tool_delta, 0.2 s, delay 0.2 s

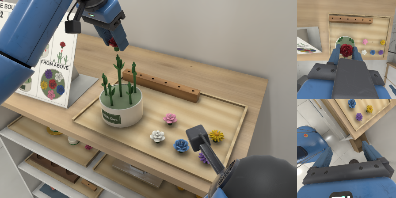R 110 391 215, 6 88 48, 79 -34 51, 94. L -86 282 591, 24 91 32, 80 0 -61, 39. Base. Camera 1375, 0 62 78, 100 1 0

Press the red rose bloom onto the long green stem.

R500500500 L495501509498498499462 B500500500
